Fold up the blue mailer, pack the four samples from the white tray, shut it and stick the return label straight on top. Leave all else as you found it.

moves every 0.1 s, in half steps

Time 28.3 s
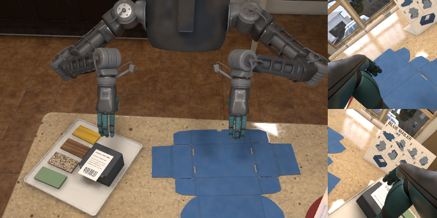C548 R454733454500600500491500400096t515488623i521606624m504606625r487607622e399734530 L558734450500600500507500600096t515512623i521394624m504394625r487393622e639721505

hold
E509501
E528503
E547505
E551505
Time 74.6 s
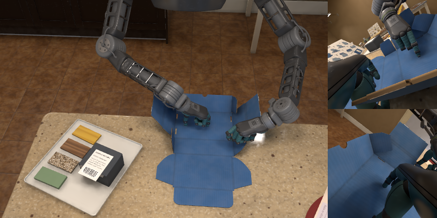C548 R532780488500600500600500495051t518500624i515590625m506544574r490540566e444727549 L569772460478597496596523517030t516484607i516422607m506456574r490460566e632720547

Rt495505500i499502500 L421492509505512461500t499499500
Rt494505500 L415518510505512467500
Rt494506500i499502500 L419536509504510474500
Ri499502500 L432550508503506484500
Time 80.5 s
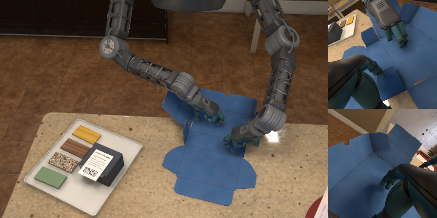C548 R543777492500600500597500475072t515503625i524590626m506590625r490540566e448728549 L576770455524597508595478476079t515498625i524416625m506392625r490460566e610705525

R525504506500510500500 L503502492506510495500t500497500i500505500
R523504506500510500500 L503502494506510495500t500497500i500505500
R514510505 L503504494506510495500t500497500i500505500
R504520502 L500508496508508495500t500497500i500505500
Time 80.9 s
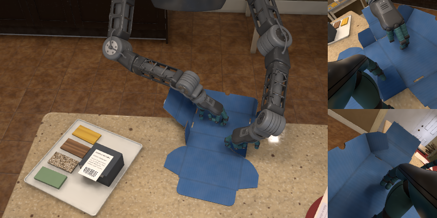C548 R548778493500600500595500469073t515503625i524591626m506590625r490540566e451729549 L577771454527596510592477468072t515494625i524422625m506392625r490460566e601702522

R500526500 L498512498504506496500t500497500i500505500
R500524500 L496514500t500497500i500505500
R498524502t499503500i500499500m500499500 L498510502500502498500t500497500i500505500
Rt499510500i500496500m500498500r500500498 Lt500497500i500505500
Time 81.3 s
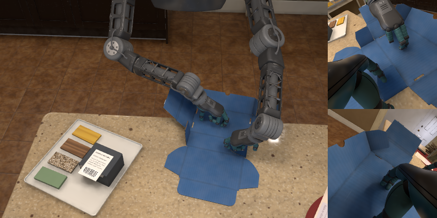C548 R548780492500600500595500469074t516499624i524590625m506587624r490540566e452730550 L576773453529595511591476465065t515490625i524429625m506392625r490460566e595700521

Rt499514500i500494500m500498500r500500497 Lt500497500i500505500
Rt499512501i500495501r500500497 Lt500497500i500505500
Rt499510501i500497500m500500501r500500497 Lt500497500i500505500
Rt499508501m500501501r500500497 Lt500497500i500505500
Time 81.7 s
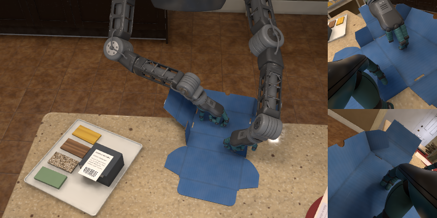C548 R548780492500600500595500469073t516500624i524590626m507587624r490540563e452730550 L576773453529595511591476465058t515487625i524435625m506393625r490460566e595700520

Rt499507501i499498500r500500497 Lt500497500i500505500
Rt499506500i500499500m500502501r500501499 L502502502t500497500i500505500
Rt499505500 Lt500497500i500505500
Ri499500500m500503501r500500502 Lt500497500i500505500
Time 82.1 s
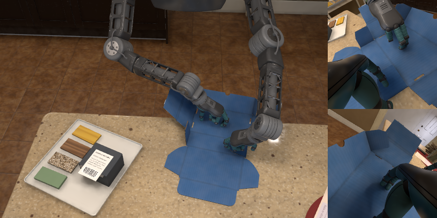C548 R548780492500600500595500469073t516500624i524589625m507587624r490541560e452730550 L576773453529595511591476465052t515483625i524441626m506392625r490460566e594700520

Lt500497500i500506500
Rr500499502 Lt500496500i500506500
Rt499504501r500500502 Li500505500
Lt500496500
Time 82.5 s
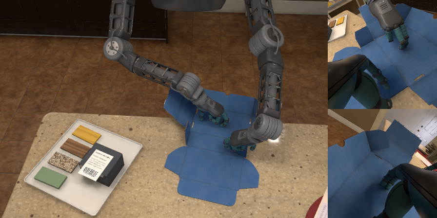C548 R548780492500600500595500469073t516500624i524590625m507587624r490540563e452730550 L576773453529595511591476465045t515479625i524448626m506392625r490460566e594700520

Lt500496500
Ri500501500r500500501 Lt500496500
Lt500496500
Lt500496500
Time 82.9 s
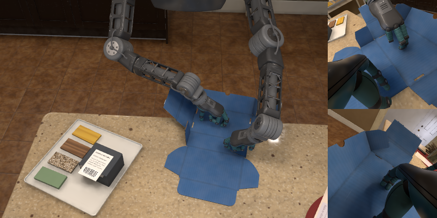C548 R548780492500600500595500469073t516500624i524590625m507587624r490541564e452730550 L576773453529595511591476465039t515475625i524449626m506392625r490460566e594700520

Lt500496500
Lt499496500
Lt499496500
Lt500496500
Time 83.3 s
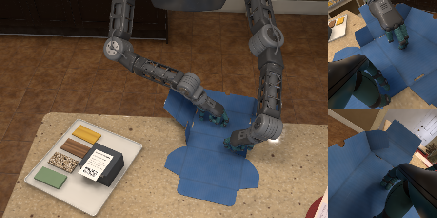C548 R548780492500600500595500469073t516500624i524590625m507587624r490541564e452730550 L576773453529595511591476465034t515470625i524449626m506392625r490460566e594700520

Lt500496500
Lt500496500
Lt500496500
Lt500496500
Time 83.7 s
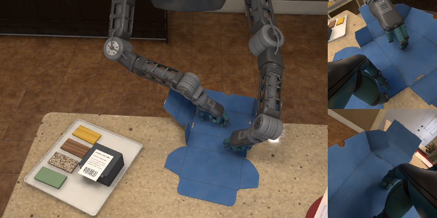C548 R548780492500600500595500469073t516500624i524590625m507587624r490541564e452730550 L576773453529595511591476465030t515465625i524449626m506392625r490460566e594700520

Lt500496500
Lt500496500
Lt500496500
Lt500495500
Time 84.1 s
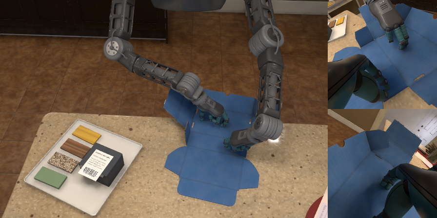C548 R548780492500600500595500469073t516500624i524590625m507587624r490541564e452730550 L576773453529595511591476465025t515461625i524449626m506392625r490460566e594700520

Lt500495498i499504499m500505501r500500499
Lt501495497i498505498m500506501r500499498
hold
Lt501499499i499502499m500504501r500500497
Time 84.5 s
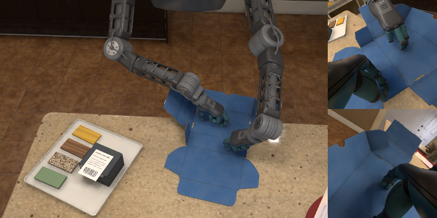C548 R548780492500600500595500469073t516500624i524590625m507587624r490541564e452730550 L576773453529595511591476465022t515458624i523451625m506393625r490459564e594700520

Lr500500497
hold
Lr500499498
hold
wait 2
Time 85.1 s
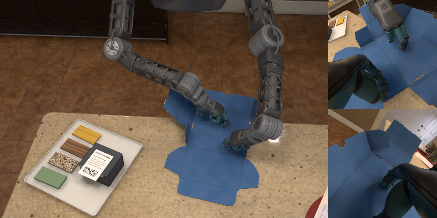C548 R548780492500600500595500469073t516500624i524590625m507587624r490541564e452730550 L576773453529595511591476465023t515459624i523450625m506392625r490458561e594700520

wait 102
L502494502
L502484502t500505501i501495501m500506501r500500501
L504474504t500522502i503478503m500511501r500501503
L508470503500498500500t500535501i502466502m500515500r500501505
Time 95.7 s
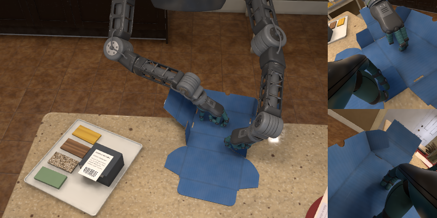C548 R548780492500600500595500469073t516500624i524590625m507587624r490541564e452730550 L576770453529595511591476465031t515466625i525443627m506396625r490459562e598700521

L518462502500496500500t500531500i500471500m500514500
L526458504502494498500i498480498m500514500
L530454503502494498500i498490498m500513500
R494524505 L529456505500494498500m501510500
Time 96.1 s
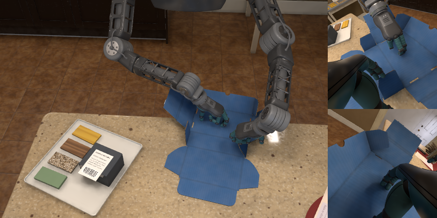C548 R548780492500600500595500469073t516500624i524590625m507587624r490541564e452730550 L580762454529595513592476468070t515496625i524411626m506411625r490459566e605699522

L518470504500496500500m501502500
Lm500497500
Lm500495501
hold
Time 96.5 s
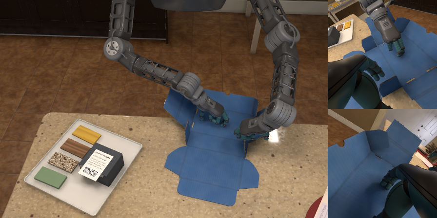C548 R548780492500600500595500469073t516500624i524590625m507587624r490541564e452730550 L582758454529595513592476470071t515497625i524410626m506411625r490459566e609698522

Lm500498500
hold
L492512503t500497500i500503500m500505500
L478532506m500505500
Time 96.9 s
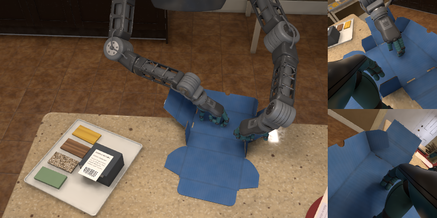C548 R548780492500600500595500469073t516500624i524590625m507587624r490541564e452730550 L581759454529595513592476470069t515495625i524411626m506412626r490459566e609698522

L471550509t500497500i500503500m500505500
L473554508t500497500i500504500m500504500
L486552505t500497500
L500548502t500497500i500504500
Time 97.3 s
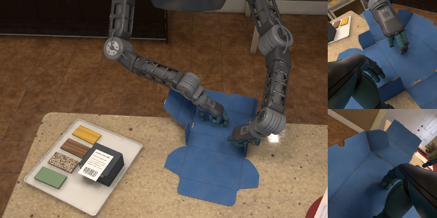C548 R548780492500600500595500469073t516500624i524590625m507587624r490541564e452730550 L577769455529595513592476470061t515492625i523415626m506416626r490459566e604702522

L508538499t501500500i500499500
L506520499t501493500i500503500m500505499r500500499
Lt500498500i500501500m500501500r500500501
Lt500492499i500505499m500504499r500500499
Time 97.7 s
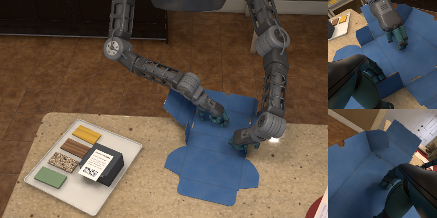C548 R548780492500600500595500469073t516500624i524590625m507587624r490541564e452730550 L578773455529595513592476470053t515487625i523418625m506419625r490459566e601703522

Lt500502499i500500499m500498500r500500501
Lt500496500i500505500m500505500
L502502502t500496500i500505500
L504502502
Lt500496500i500505500m500505500
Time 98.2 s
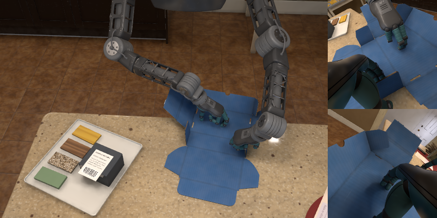C548 R548780492500600500595500469073t516500624i524590625m507587624r490541564e452730550 L579773455529595513592476470044t515483624i523424625m506424625r490459566e601703522

L504500500t500496500i500504500m500505500
L504500500i500504500m500505500
L504500500t499496500i500504500m500505500
L504500502t499496500i500504500m500505500
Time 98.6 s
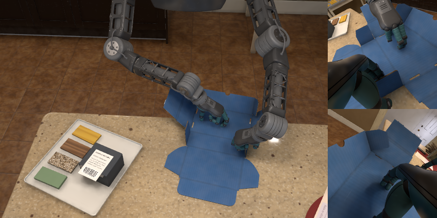C548 R548780492500600500595500469073t516500624i524590625m507587624r490541564e452730550 L579773454529595513592476470034t515479624i523429625m506430625r490459566e601702522

L504500502t500496500i500504500m500505500
Lt500496500i500504500m500505500
Lt500496500i500504500m500505500
Lt500496500i500504500m500505500
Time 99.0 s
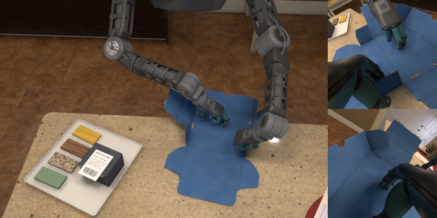C548 R548780492500600500595500469073t516500624i524590625m507587624r490541564e452730550 L580773454529595513592476470024t515474624i523434625m506436625r490459566e601702522

Lt500496500i500504500m500505500
Lt500495500i500504500m500505500
Lt500496500i500504500m500505500
Lt500495500i500504500m500505500
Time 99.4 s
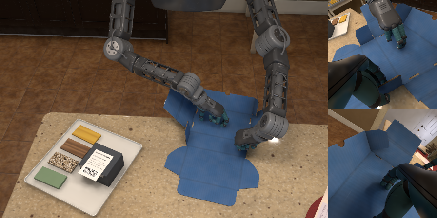C548 R548780492500600500595500469073t516500624i524590625m507587624r490541564e452730550 L580773454529595513592476470013t515468624i523439625m506442626r490459566e601702522

Lt500495500i500504500m500505500
Lt500495500i500504500m500506500
Lt500495500i500505500
Lt499500500i500505500m500501499
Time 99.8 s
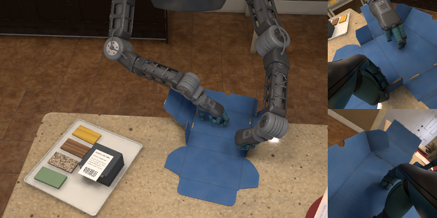C548 R548780492500600500595500469073t516500624i524590625m507587624r490541564e452730550 L580773454529595513592476470004t515464625i524444625m507447627r490459566e601702522

Lt500501500i500505500
L502502502t501492498i499502499m499506497r500500499
Lt502480493i498506497m499511495r500500497
Lt503471488i497510495m499515493
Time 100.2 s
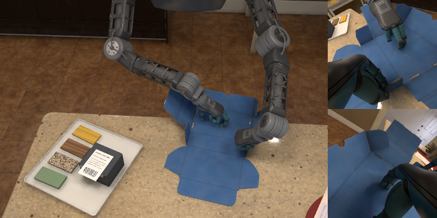C548 R548780492500600500595500469073t516500624i524590625m507587624r490541564e452730550 L580773454528595513592477470000t515462624i523447625m506447626r490459565e601702522

Lt503473487i497513494m498516491r500500497
Lt503474488m500517491r500500497
hold
Lt503475488r500500497
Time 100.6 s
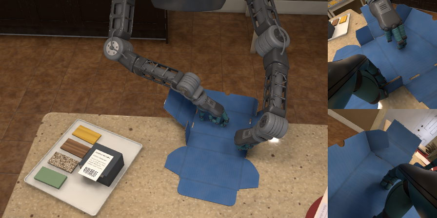C548 R548780492500600500595500469073t516500624i524590625m507587624r490541564e452730550 L579773454528595513592477470000t515460624i522447625m507447626r490459561e601702522

hold
R490518503 L502502502500496498500r500499497
R486508501500496500500 L498502504500490498500
R478506498500492500500 L497500506500486498500
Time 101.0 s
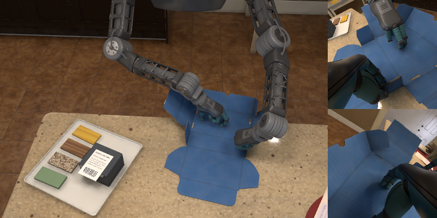C548 R548780492500600500595500470072t517503625i524591625m507590625r490541564e451730550 L579773455528595514593477472000t515460624i522447625m507447626r490459558e602703522

R471506493500488500500 L495500507500486500500t502475488r500499498e527504508
R465506487500484500500 L492500505500486500500
R463506485500482500500 L490500505500486500500
R465506485500484500500 L488500505500486500500
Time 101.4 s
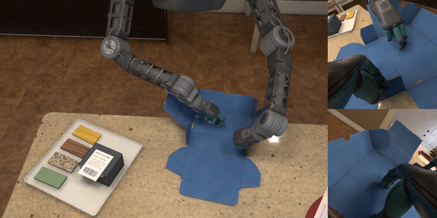C548 R542779490500600500598500480071t517505625i524591625m507591625r490541564e448728549 L578773456527595517595476481000t515459623i522447625m507447626r490458556e606704524

R467508489500484500500 L491500507500486500500
R473508492500488500500t499500499i500499500 L494500505500490500500
Rt499502500m499497500
R492506499i500498500r500500498 Lt502477489r500499500
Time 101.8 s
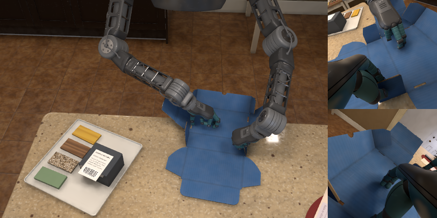C548 R538780489501600499599499488071t516505624i524590625m507592625r490541564e447727549 L576773457526595518596476487000t515459623i522447625m507447626r490458556e609705525

Ri500499500 L500498500500498500500
Rt499500500i500498500m500494500
hold
R500502500i500499500m500495500r500500501
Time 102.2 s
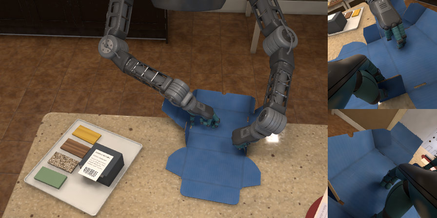C548 R538780489501600499599499487068t516505625i523588625m506589625r490541562e447727549 L576773457526595518596476488000t515459623i522447625m507447626r490457556e610705525

R514492503502504502500t499499500i500502501m500501501
R533486507502508502500i500500501m500498501 Lt502477490m498518490
R555490511500510502500t500498500i500502500m500503500r500499503 L500500500
R559502513500512500500
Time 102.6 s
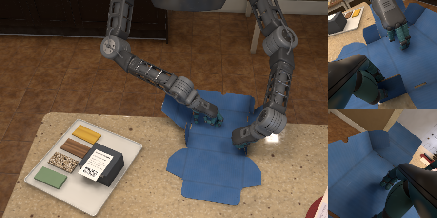C548 R543778490500600500599500483069t515504625i523589626m507588626r490540564e450727548 L576773457526595518596476488000t515459623i522447625m506447626r490457556e610705525

R541522510500508500500r500500502
R516532505500504500500
R502524502
hold
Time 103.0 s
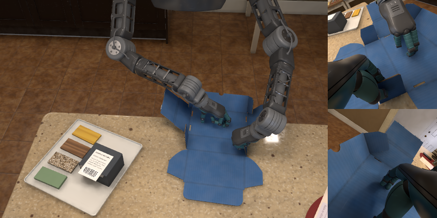C548 R550780491500600500598500479074t515500624i524590625m507589624r490540566e455728548 L576773457526595518596476488000t515460624i522447625m506448626r490457556e609705525

Rt500504500i500501500
Rm500503501
Rt500505500i500502500
Rm499504502 L509492507492506501500
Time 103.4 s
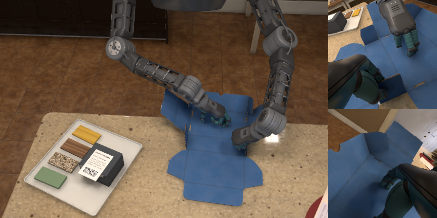C548 R550780491501600500598499479074t515500624i524590625m507589625r490540566e454728548 L576773457526595518596476488000t515460624i522447625m506448626r490457556e609705525

Rt499506501 L524482518482514504500
Rt499506501 L531476529472514505500
Rt499507501m499504502 L527476538466508505500
Ri500499500 L518480545464502505500
